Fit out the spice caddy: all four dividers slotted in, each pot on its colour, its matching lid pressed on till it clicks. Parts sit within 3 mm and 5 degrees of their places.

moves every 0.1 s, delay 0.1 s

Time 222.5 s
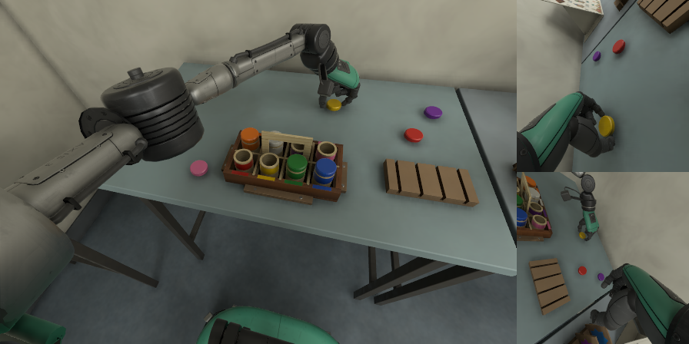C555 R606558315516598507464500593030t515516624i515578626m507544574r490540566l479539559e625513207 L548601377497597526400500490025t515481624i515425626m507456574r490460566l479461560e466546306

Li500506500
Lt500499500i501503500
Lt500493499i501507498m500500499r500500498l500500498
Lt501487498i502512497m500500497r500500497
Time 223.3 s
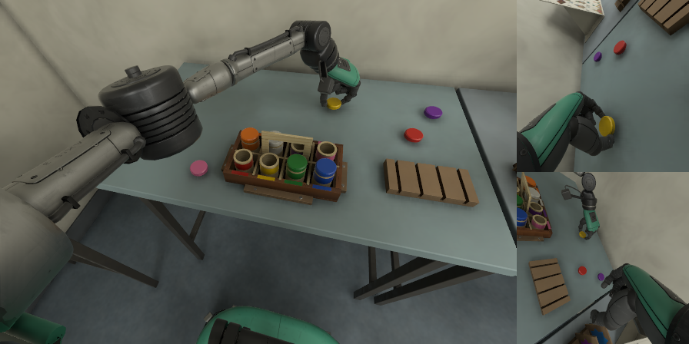C555 R606558315516598507464500593030t515516624i515578626m507544574r490540566l479539559e625513207 L548599377497597526401500490021t515478624i515429625m507456571r490460563l479461557e466546306

L498462498500506500500m500500497r500500497l500500498e493481505
L496454496500507500500m500500497r500500497l500500498e491480505
L493451492500508500500e488481505
L491450490500509500500m500500497r500499497l500499498e486481504
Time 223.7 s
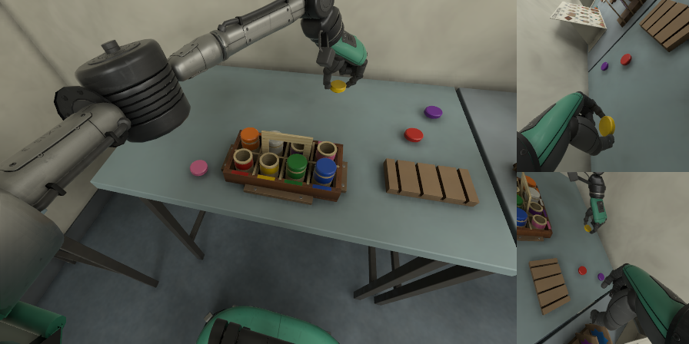C555 R606558314516598507464500593030t515516624i515578626m507544574r490540566l479539559e625513207 L547583376499596526400500498021t515478624i515429625m507456567r490460560l479460554e463539308

L488452486499509500500e483483503
L485454483499508500500e480484504
L482456480499508500500m500499498r500499499l500499499
L480460476499508500500
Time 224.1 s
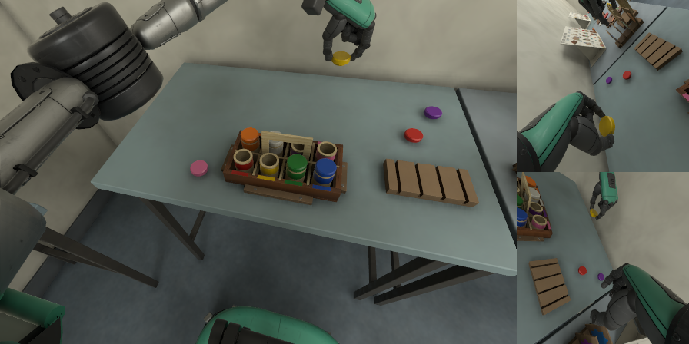C555 R606558315516598507464500593030t515516624i515578626m507544574r490540566l479539559e625514207 L542562371503596527401500511021t515478624i515429625m507456564r490459557l479459552e455531310

L477464473500509500500
L474468470499509500500r499499499l500499499
L472474466499508500500
L470481464499508501500e464498495
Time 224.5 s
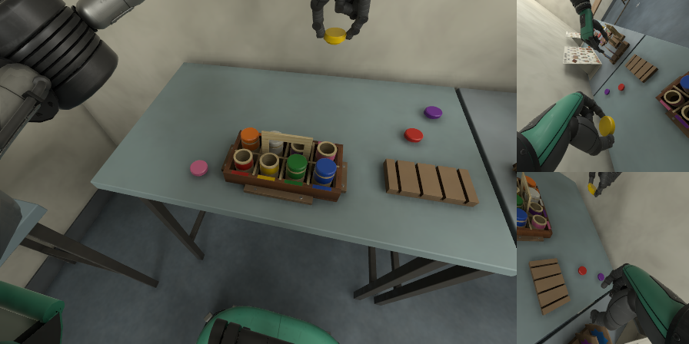C555 R606558315516598507464500593030t515516624i515578626m507544574r490540566l479539559e625514207 L532546359507596526403500524021t515478624i515429625m507455562r490458556l478458551e442528311

L468490462499509501500e462501493
L467499461499509500500e461507491
L468510462498509500500e462513489
L470519465498508500500e463515486
